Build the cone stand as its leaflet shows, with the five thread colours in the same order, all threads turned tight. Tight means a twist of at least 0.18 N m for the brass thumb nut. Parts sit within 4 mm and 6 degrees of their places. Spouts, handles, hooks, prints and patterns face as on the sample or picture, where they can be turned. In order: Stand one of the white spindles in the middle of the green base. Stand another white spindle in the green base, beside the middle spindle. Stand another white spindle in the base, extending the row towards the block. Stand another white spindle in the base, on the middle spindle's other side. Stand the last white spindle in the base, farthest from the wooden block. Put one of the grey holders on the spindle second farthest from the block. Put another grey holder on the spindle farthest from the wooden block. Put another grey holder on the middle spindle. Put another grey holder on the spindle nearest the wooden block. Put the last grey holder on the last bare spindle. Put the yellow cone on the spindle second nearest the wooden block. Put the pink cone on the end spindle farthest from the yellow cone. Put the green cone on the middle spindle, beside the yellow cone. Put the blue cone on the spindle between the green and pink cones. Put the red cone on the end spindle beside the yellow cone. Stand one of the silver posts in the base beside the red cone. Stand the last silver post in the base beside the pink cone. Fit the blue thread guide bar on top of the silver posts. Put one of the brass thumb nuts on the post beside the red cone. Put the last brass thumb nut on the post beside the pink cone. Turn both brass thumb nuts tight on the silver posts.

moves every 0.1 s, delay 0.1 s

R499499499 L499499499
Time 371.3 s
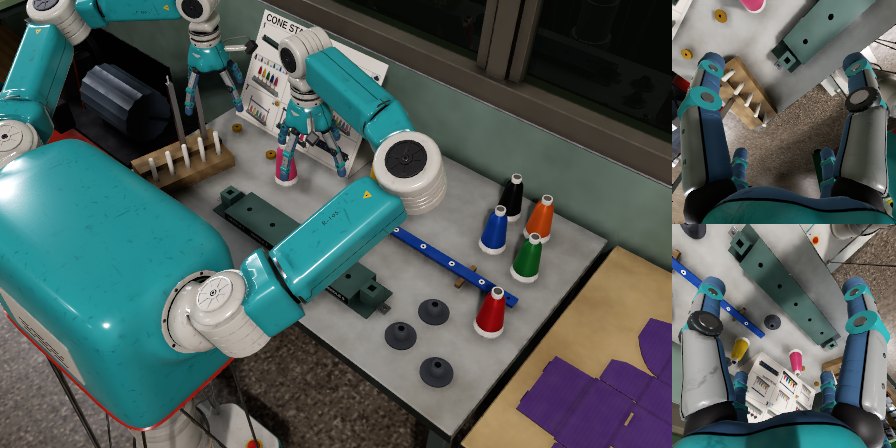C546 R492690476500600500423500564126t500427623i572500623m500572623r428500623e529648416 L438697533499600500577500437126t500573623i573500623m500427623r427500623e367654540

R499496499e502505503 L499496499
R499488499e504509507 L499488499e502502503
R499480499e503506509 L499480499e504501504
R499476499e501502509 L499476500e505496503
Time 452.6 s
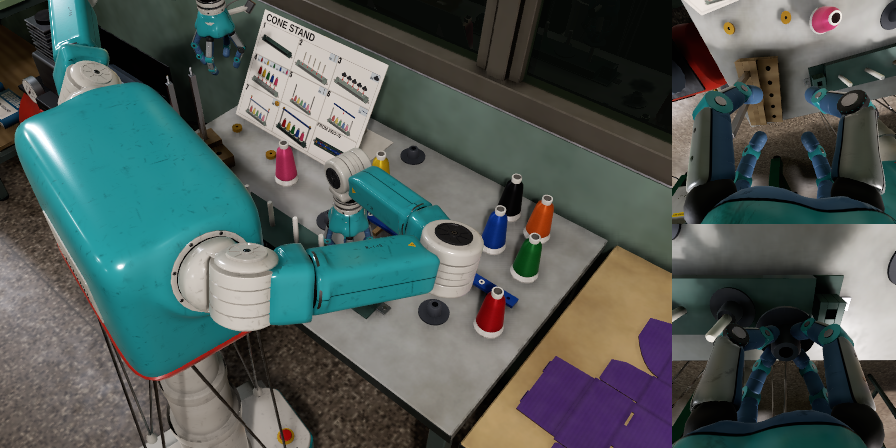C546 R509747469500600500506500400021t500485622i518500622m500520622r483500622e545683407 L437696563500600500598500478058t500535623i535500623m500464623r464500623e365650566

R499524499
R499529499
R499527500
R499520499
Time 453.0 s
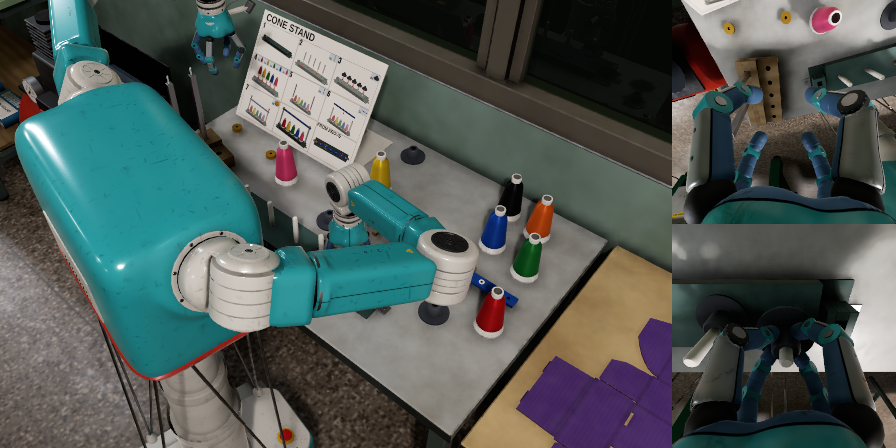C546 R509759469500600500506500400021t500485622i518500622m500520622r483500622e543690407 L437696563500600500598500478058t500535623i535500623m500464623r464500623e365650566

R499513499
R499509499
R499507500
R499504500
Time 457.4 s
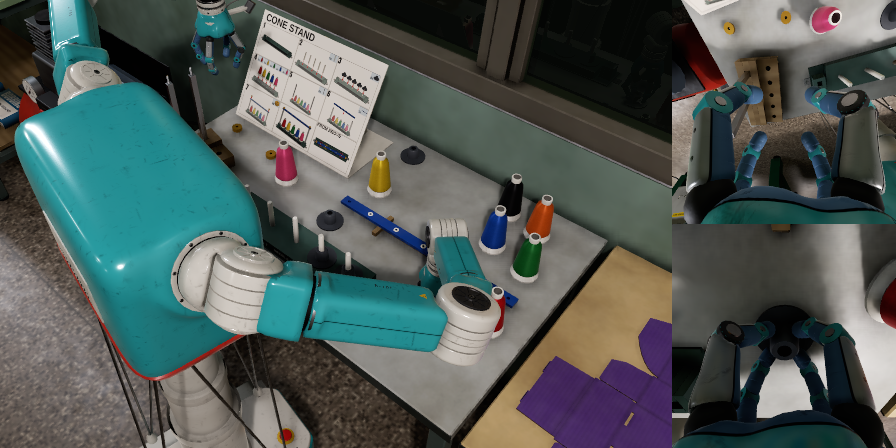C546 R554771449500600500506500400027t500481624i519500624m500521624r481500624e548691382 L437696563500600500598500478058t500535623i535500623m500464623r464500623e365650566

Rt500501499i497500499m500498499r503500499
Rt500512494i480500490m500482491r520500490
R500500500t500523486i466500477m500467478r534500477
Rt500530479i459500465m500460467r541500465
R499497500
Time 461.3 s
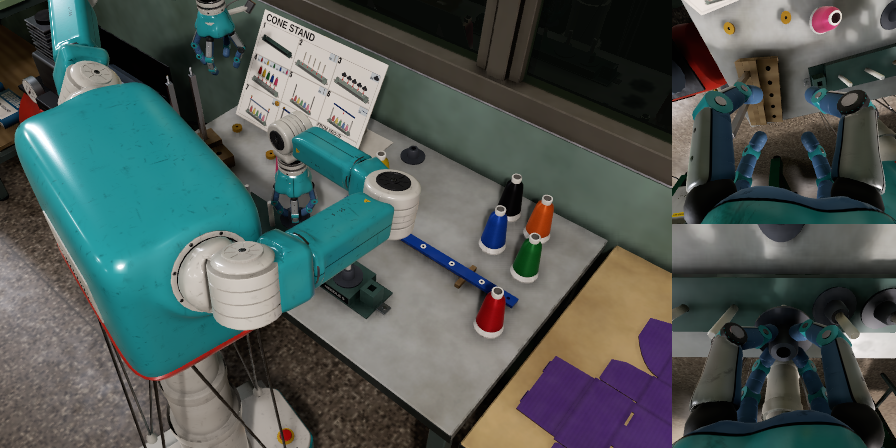C546 R480745495498600500506500400022t500483622i516500622m500518622r482500623e525685438 L437696563500600500598500478058t500535623i535500623m500464623r464500623e365650566

R499503499t499527481m497462468
R500502499t499527481m497462469
Rt499527481m497462469r541500463
Rt499527481m497462469
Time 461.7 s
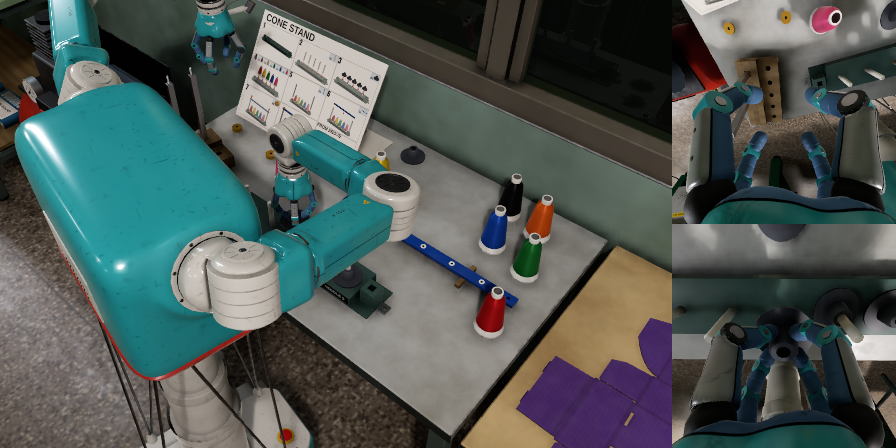C546 R480747495498600500506500400022t500483622i516500622m500518622r482500623e525685438 L437696563500600500598500478058t500535623i535500623m500464623r464500623e365650566

Rt499527481m497462468
R499500500t499527481m497462468
R499511499t499527481m497462468
R499523499t499527482i463500469m497462469
R499528499t499527482m497462469
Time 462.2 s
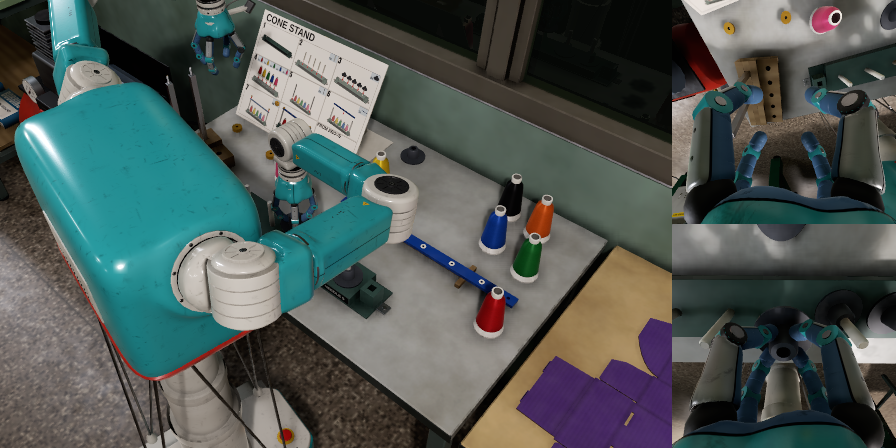C546 R480752494498600500506500400022t500483622i516500622m500518622r482500623e524688437 L437696563500600500598500478058t500535623i535500623m500464623r464500623e365650566

R499527500t499527481m497462469
R499520500t499527481m497462469
R499513499t499527482m497462469
R499508499t499527482m497462469
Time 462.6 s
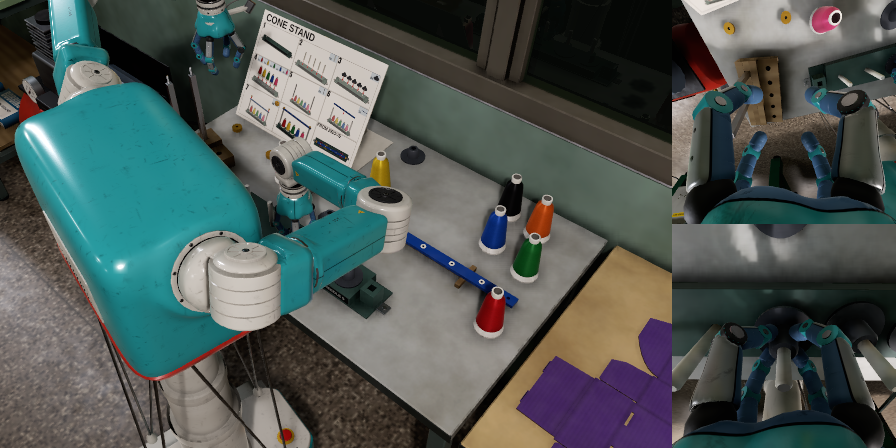C546 R480762494498600500506500400022t500483622i516500622m500518622r482500623e522693437 L437696563500600500598500478058t500535623i535500623m500464623r464500623e365650566

R499507499t499527482m497462469
Rt499527481m497462469
Rt499527481m497462469
Rt499527481m497462469
Rt499527482m497462469
Rt499521487i470500479m498469479r534500475
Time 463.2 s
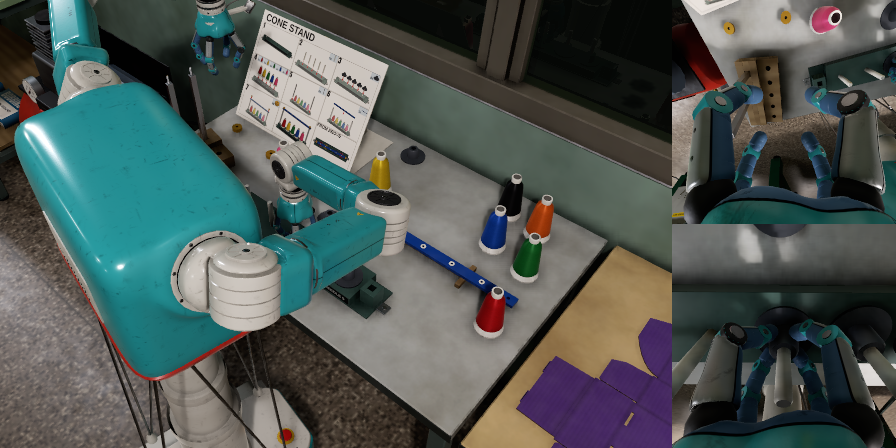C546 R480764494498600500506500400023t500483622i517500623m500519623r481500623e521694437 L437696563500600500598500478058t500535623i535500623m500464623r464500623e365650566

R499502500t500508497i488500495m499488495r514500494
Rt500499500i501500500m500501500r499500500
Rt500498500i502500500m500502500r498500500
Rt500497500i502500500m500502500r497500500
R500501499t500496500i503500500m500503500r497500500
R500496499t500486500i514500500m500512500r487500500
R499484499t500489501i514500500m500512500
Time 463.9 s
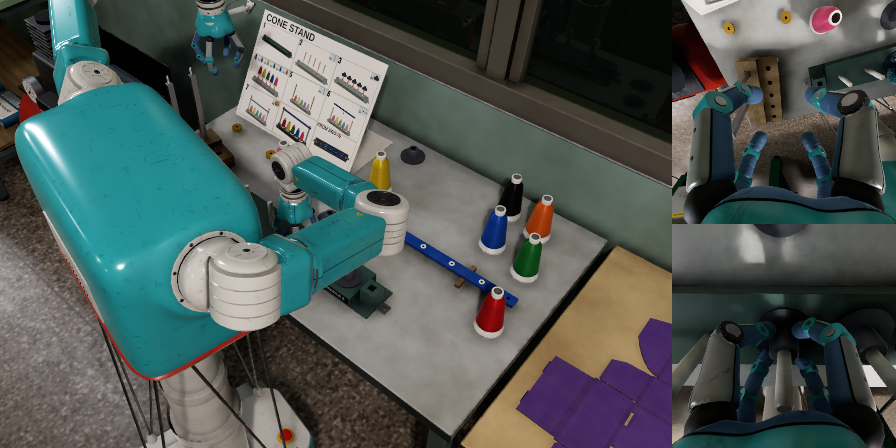C546 R480764494498600500506500400031t500478623i521500623m500523623r478500623e521694437 L437696563500600500598500478058t500535623i535500623m500464623r464500623e365650566

R499472500i510500500m500508500r491500499
R500462500t500497500
R501456499r499500500
R504458493
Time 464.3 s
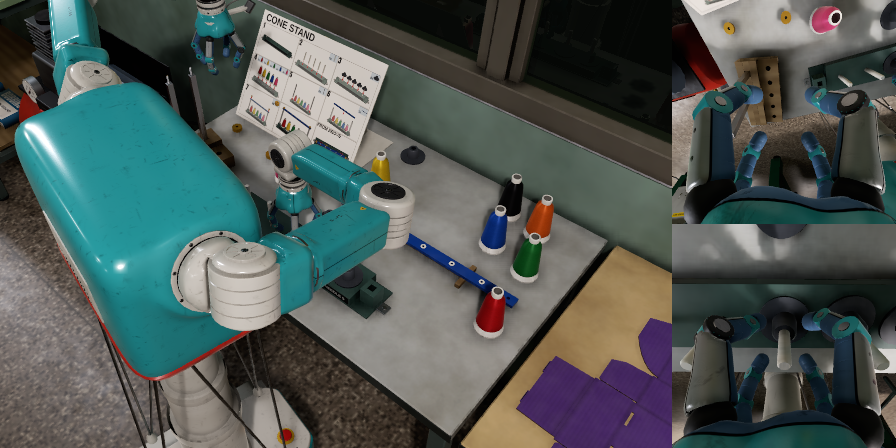C546 R480751494498600500506500400051t500468623i532500623m500532623r467500623e524686438 L437696563500600500598500478058t500535623i535500623m500464623r464500623e365650566

R508464486
R513471476
R518476467500500499500
R521485462
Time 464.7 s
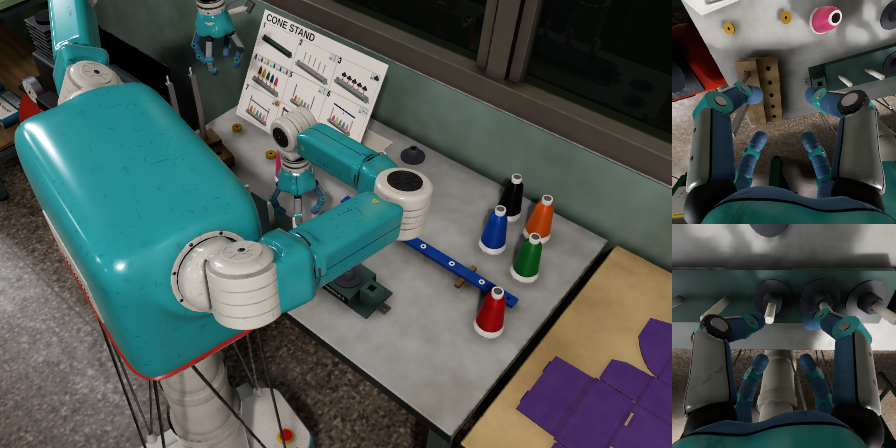C546 R485737487499600500506500400052t500467623i532500623m500532623r467500623e534679430 L437696563500600500598500478058t500535623i535500623m500464623r464500623e365650566

R521493461499500499500
R518498465
R515500473
R508500486
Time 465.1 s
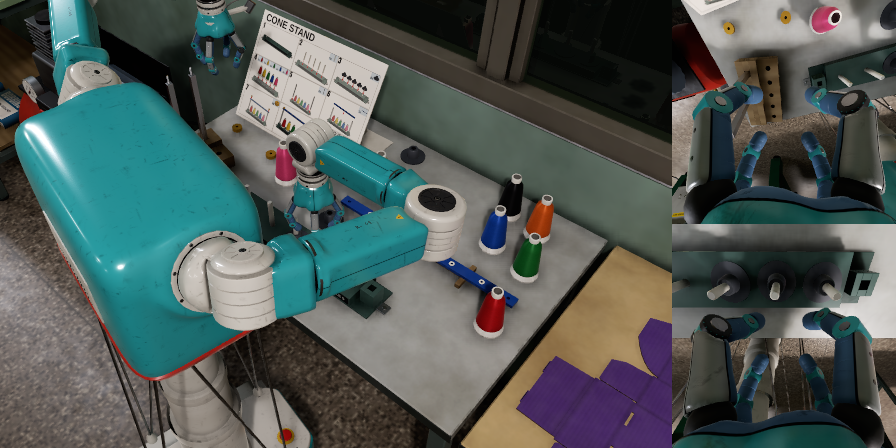C546 R494734471500600500506500400052t500467623i532500623m500533623r467500623e542678416 L437696563500600500598500478058t500535623i535500623m500464623r464500623e365650566

hold
R499499500
hold
hold
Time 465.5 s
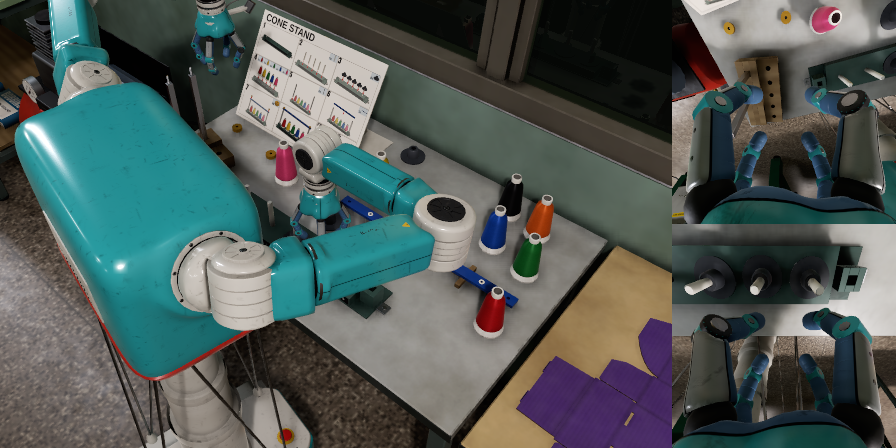C546 R495735469500600500506500400052t500467623i532500623m500533623r467500623e543678415 L437696563500600500598500478058t500535623i535500623m500464623r464500623e365650566

B500500505
B501500513
B502500525
L498499499 B503501535
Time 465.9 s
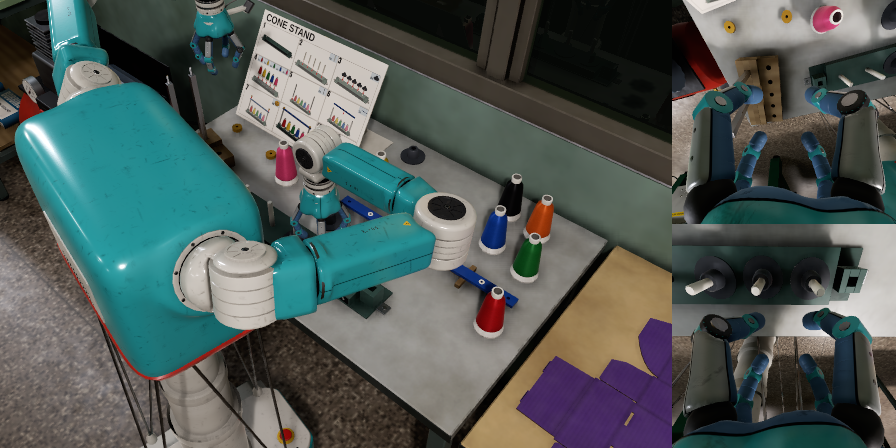C546 R495735470500600500508500400052t500467623i532500623m500533623r467500623e544678419 L435696564500600500598500480058t500535623i535500623m500464623r464500623e361650564

B504502542
L499499501 B505503549
R500499501 B506505557
L499499500 B506506562
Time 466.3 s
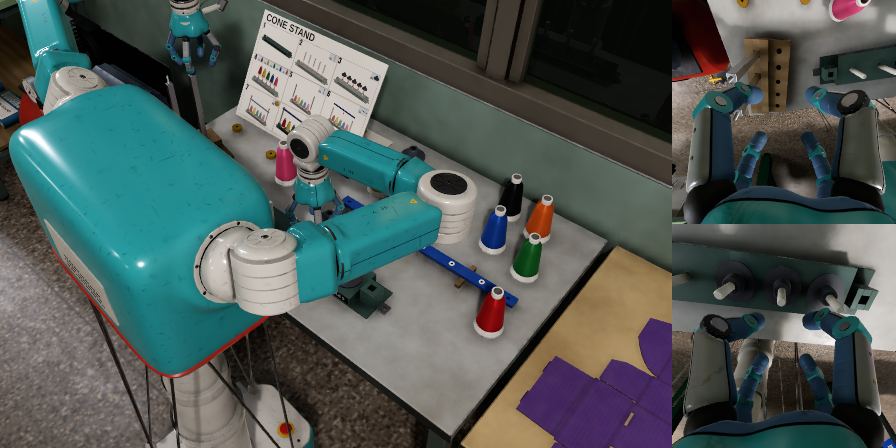C546 R491735480500600500522500402052t500467623i532500623m500533623r467500623e547678439 L418696564500600500600500494058t500535623i535500623m500464623r464500623e344650552

B507509563
B507511565
B507513567
B507515568
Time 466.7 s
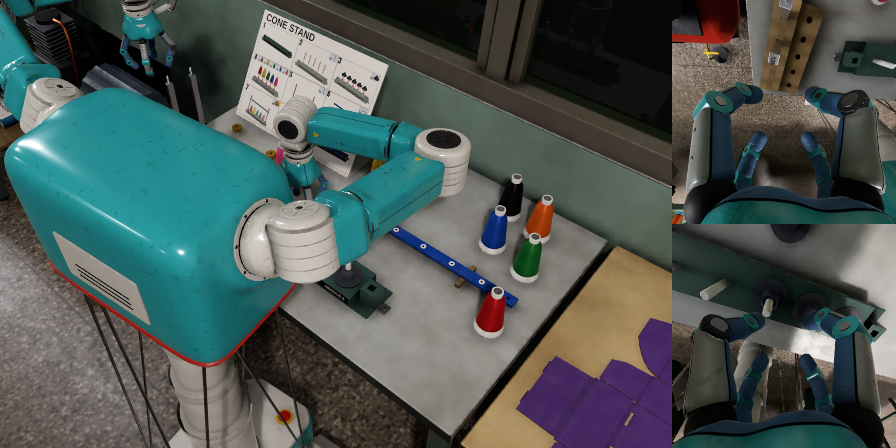C546 R482734495500600500543500410052t500467623i532500623m500533623r467500623e546678467 L393696560500600500599500516058t500535623i535500623m500464623r464500623e323650533

R499499500 B508518570
L499499500 B508520568
B509523564
B509525561
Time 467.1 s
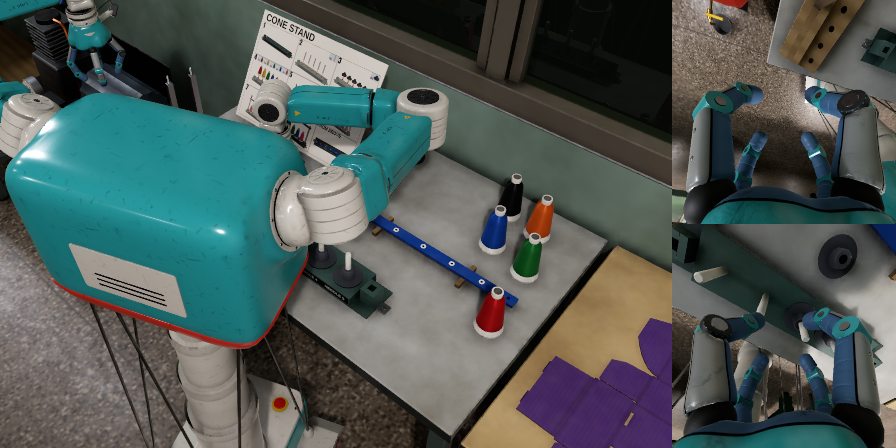C546 R469735508500600500563500422052t500467623i532500623m500533623r467500623e538678496 L367696550500600500592500540058t500535623i535500623m500464623r464500623e306650506

B511527556
B511529546
B511531540
L501499500 B509532533
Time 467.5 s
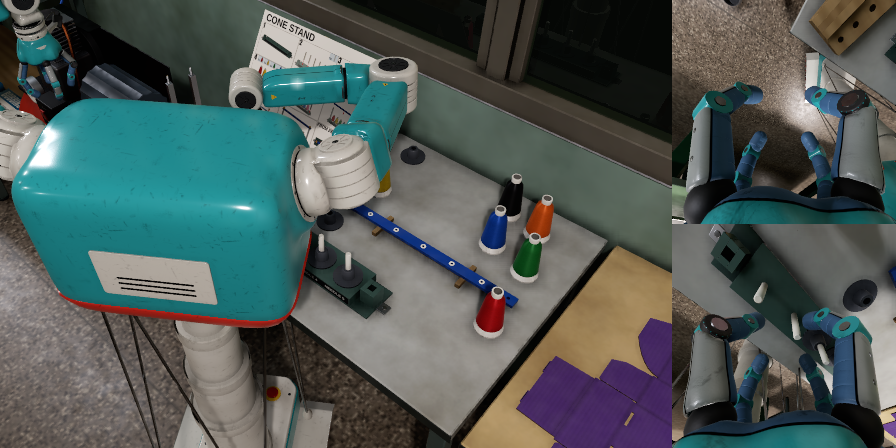C546 R456735517500600500579500438052t500467623i532500623m500533623r467500623e526678521 L347696536500600500581500559058t500535623i535500623m500464623r464500623e297650481

B508534523
B507536516
B505537507
R501499500 B503538498
